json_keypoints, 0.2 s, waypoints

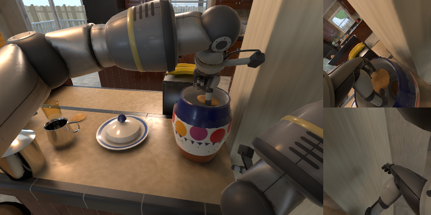R 413 -199 1174, 82 -4 -58, -5 -100 0, 81, tips 12 -31 89, 17 110 90, 3 111 91, -11 111 88, -26 105 70. L 523 -55 1301, -8 1 -100, -99 9 9, 33, tips 13 -8 93, 13 -71 94, 6 -38 53, -9 -35 47, -18 -35 42. Camera 127 13 1526, 83 12 -55, 15 -99 0
{"right": {"points": [315.0, -194.1, 1243.3, 415.6, -148.9, 1174.3, 410.5, -249.3, 1174.2], "thumb": [12.4, -31.3, 88.8], "index": [17.4, 109.9, 89.9], "middle": [3.3, 110.6, 91.1], "ring": [-10.6, 110.8, 87.9], "little": [-26.1, 105.2, 69.8]}, "left": {"points": [533.7, -56.3, 1420.4, 497.1, -52.7, 1303.1, 549.9, -57.4, 1298.6], "thumb": [13.1, -8.3, 92.7], "index": [12.8, -70.5, 93.9], "middle": [5.5, -37.5, 53.2], "ring": [-8.7, -35.1, 46.9], "little": [-18.2, -35.1, 42.5]}}

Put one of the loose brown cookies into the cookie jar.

{"right": {"points": [315.2, -194.0, 1243.6, 415.8, -148.7, 1174.6, 410.6, -249.2, 1174.6], "thumb": [12.6, -30.9, 89.4], "index": [17.3, 109.4, 90.1], "middle": [3.3, 110.7, 91.0], "ring": [-10.5, 111.2, 87.6], "little": [-26.2, 105.4, 69.8]}, "left": {"points": [535.1, -56.5, 1397.2, 503.9, -53.4, 1279.9, 541.7, -56.8, 1275.9], "thumb": [13.0, -12.8, 92.2], "index": [13.5, -64.6, 92.9], "middle": [5.5, -37.5, 53.1], "ring": [-8.9, -35.3, 46.6], "little": [-17.9, -35.1, 42.4]}}
